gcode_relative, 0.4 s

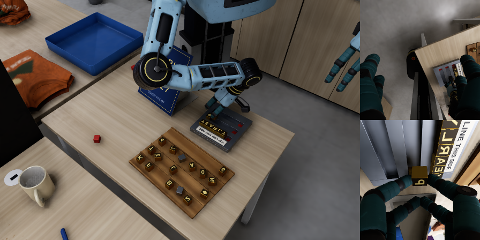R 222 -176 72, -32 -31 -89, 42 -89 15, 16, tips 18 -16 130, 19 16 131, -19 6 127, -19 -5 127. L 511 38 361, 0 0 -100, 0 -100 0, 112, tips 19 66 131, 19 -66 131, -19 -66 131, -19 66 131. Base. Camera 811 -626 836, -59 32 -75, 47 88 0

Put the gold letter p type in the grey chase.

T1 G91 G1 X-0.8 Y0.0 Z0.0 A0.0 B0.0 C-0.4 S1.5
